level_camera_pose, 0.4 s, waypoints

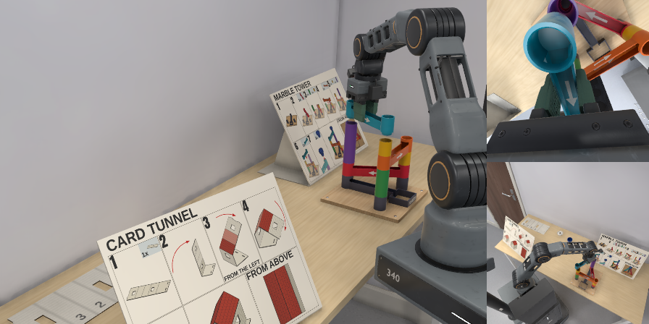R 332 509 1587, 0 100 -1, 91 0 42, 24. Base. Camera 765, 0 38 93, 100 0 0
R583627647500600499591500542024 B500500500

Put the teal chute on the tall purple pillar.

R584632650500600499591500542001
